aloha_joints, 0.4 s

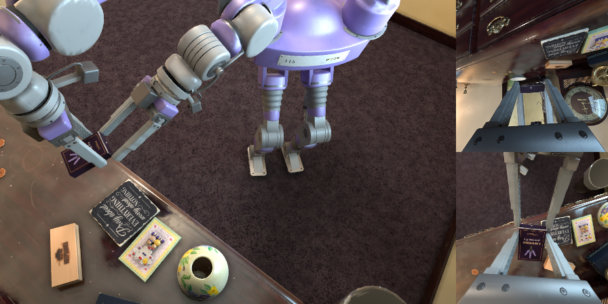R joints 45 43 80 10 93 20, 422 -596 117, -6 16 -99, 91 41 1, 54. L joints -57 47 101 8 28 -19, 408 -563 110, 35 -77 -53, 91 41 1, 54. Torso joints 268. Camera 730 -405 616, -48 10 -87, 13 99 4
[-0.994, 0.823, 1.758, 0.142, 0.497, -0.325, 0.68, 0.788, 0.748, 1.403, 0.175, 1.624, 0.357, 0.67, 0.268]

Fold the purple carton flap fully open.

[-0.993, 0.788, 1.756, 0.140, 0.497, -0.324, 0.65, 0.788, 0.748, 1.403, 0.174, 1.623, 0.356, 0.62, 0.268]
